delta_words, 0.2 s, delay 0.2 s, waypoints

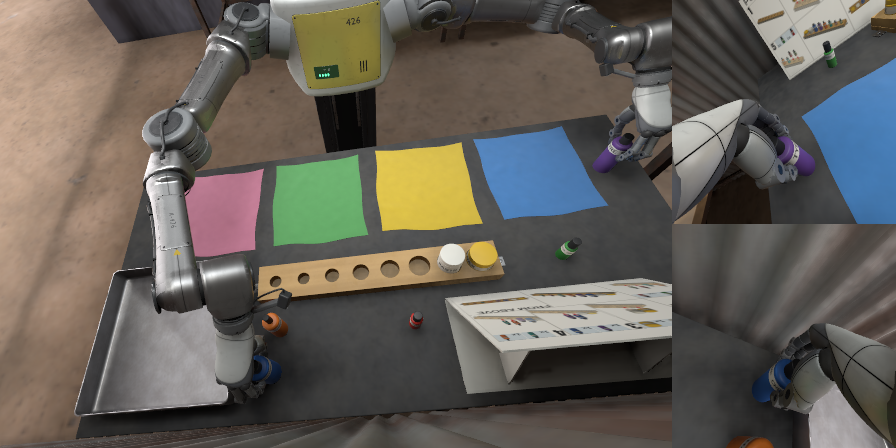R -235 680 68, 1 100 0, -18 0 -98, 39, tips 14 22 134, 26 77 135, 7 77 135, -12 46 60. L 609 684 551, 0 100 0, -16 0 99, 33, tips 14 -24 134, 26 -74 135, 7 -73 135, -11 -46 60. Base. Camera 759, -11 86 49, 99 12 0

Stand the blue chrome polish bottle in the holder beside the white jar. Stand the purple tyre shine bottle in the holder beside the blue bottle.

R up 8 close 15t501518496i499491498m500491497r500500500 L right 1 up 1 close 15t501482496i498510498m500508498r500501501 B500501500
